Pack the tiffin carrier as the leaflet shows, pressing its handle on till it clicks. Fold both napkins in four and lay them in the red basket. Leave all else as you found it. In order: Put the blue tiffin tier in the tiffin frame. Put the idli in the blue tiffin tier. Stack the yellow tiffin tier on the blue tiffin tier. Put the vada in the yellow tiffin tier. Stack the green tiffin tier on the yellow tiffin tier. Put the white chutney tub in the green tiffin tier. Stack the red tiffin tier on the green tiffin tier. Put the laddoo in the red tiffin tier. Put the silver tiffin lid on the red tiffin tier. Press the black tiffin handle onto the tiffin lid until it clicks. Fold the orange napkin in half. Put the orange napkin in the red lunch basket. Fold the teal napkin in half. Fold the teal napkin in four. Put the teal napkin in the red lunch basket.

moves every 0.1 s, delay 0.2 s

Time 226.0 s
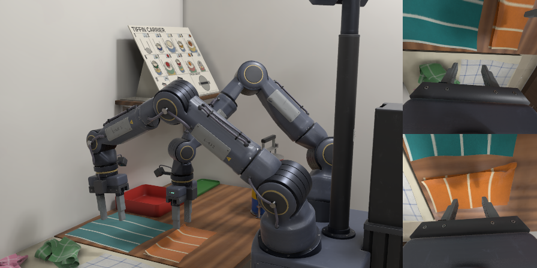C510 R484647625500600500547500588056e534535650 L434633607512599493587486453056e483541567

R501514500
R501509500
R501504500
hold
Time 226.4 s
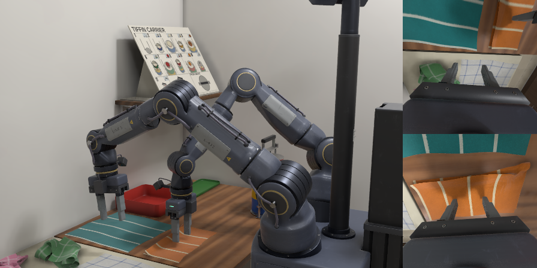C510 R483655625501600500547500588059e531539649 L434633607512599493587486453056e483541567

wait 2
R501500500
R501501500
R501503500
R501503500
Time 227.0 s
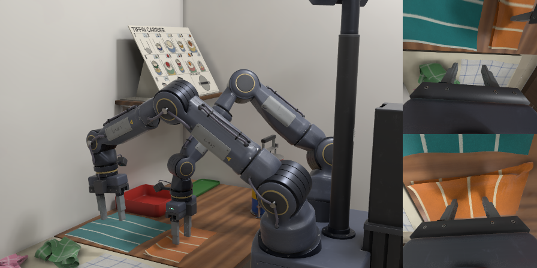C510 R483656625500600500547500588059e531539649 L434633607512599493587486453056e483541567

R501503500
R501503500
R501503500
R501503500
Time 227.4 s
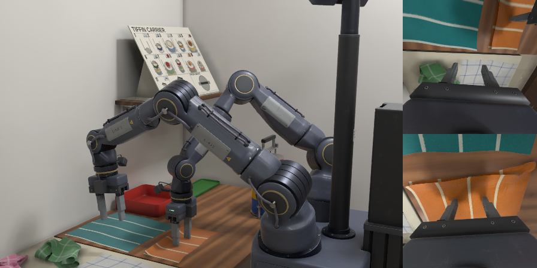C510 R483657625501600500547500589059e530540648 L434633607512599493587486453056e483541567

R501504501
hold
R501503500500499500500
hold
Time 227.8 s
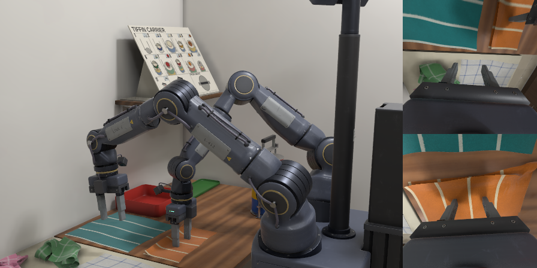C510 R483658625500600500547500589059e530540648 L435633607512599493587486453056e483541567

hold
hold
R501503501500500500497
hold
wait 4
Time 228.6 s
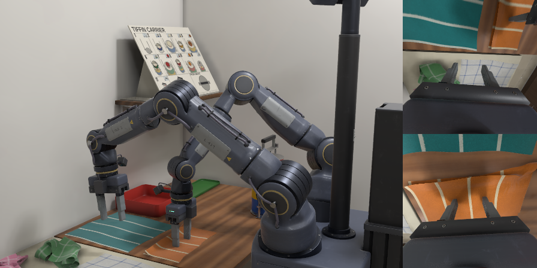C510 R483658625500600500546500589057e530540648 L434633607512599493587486453056e483541567

R501502500500500500495
hold
R502503500
hold
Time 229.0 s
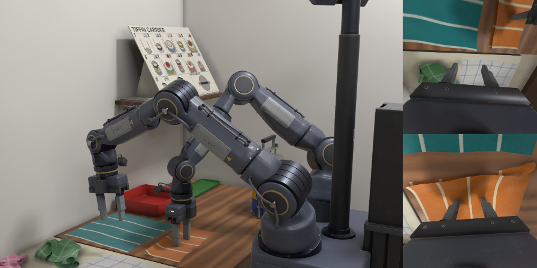C510 R483658625500600500546500589052e530540648 L434633607512599493587486453056e483541567

R502503500500500500495
hold
hold
hold
R502503500500500500496
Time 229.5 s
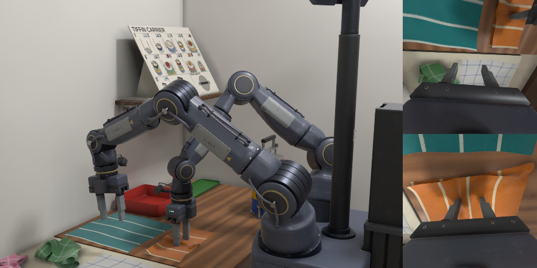C510 R483658625500600500546500589047e530540648 L434633607512599493587486453056e483541567

hold
hold
hold
R502503501500500500495
hold
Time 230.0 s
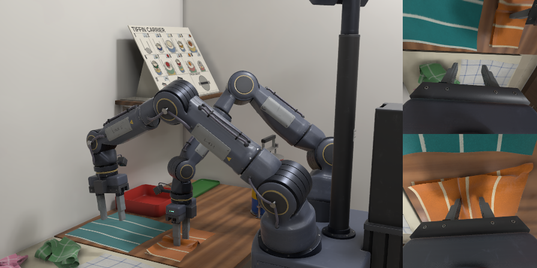C510 R483658625500600500546500589043e530540648 L434633607512599493587486453056e483541567

hold
hold
R502503500500500500496
hold
hold
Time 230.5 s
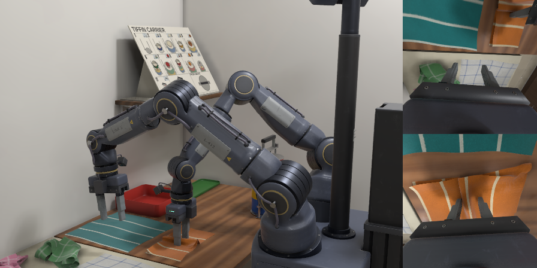C510 R483658625500600500546500589035e530540648 L434633607512599493587486453056e483541567

hold
R502503500499500500495
hold
hold
hold
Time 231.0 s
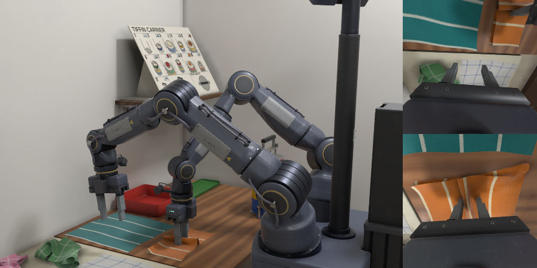C510 R483658625500600500546501589030e530540649 L434633607512599493587486453056e483541567

R502503500500500499495
hold
R502503500500500500500
hold
